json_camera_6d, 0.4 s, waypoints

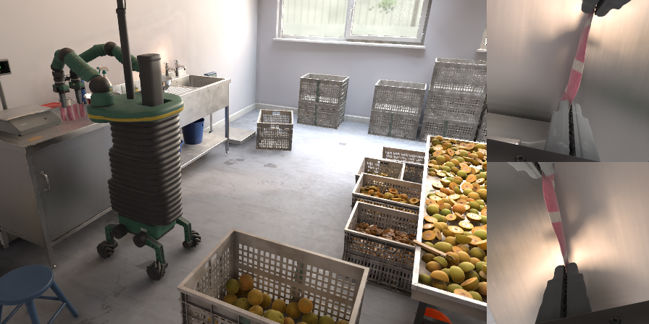R -1162 -426 2607, -1 92 40, -87 -20 45, 3. L -1223 -384 2507, -1 92 39, 87 20 -45, 2. Base. Camera 1663, 1 -92 -39
{"right": {"position": [-1.162, -0.426, 2.607], "rotation": [-0.488, 0.342, -0.803, -0.873, -0.199, 0.446], "gripper": 0.003}, "left": {"position": [-1.223, -0.384, 2.507], "rotation": [0.488, -0.335, 0.806, 0.873, 0.196, -0.447], "gripper": 0.002}, "base": [0.000, 0.000, 0.000]}

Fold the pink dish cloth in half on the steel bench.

{"right": {"position": [-1.162, -0.426, 2.607], "rotation": [-0.488, 0.342, -0.803, -0.873, -0.199, 0.446], "gripper": 0.006}, "left": {"position": [-1.223, -0.383, 2.507], "rotation": [0.488, -0.335, 0.806, 0.873, 0.196, -0.447], "gripper": 0.005}, "base": [0.000, 0.000, 0.000]}
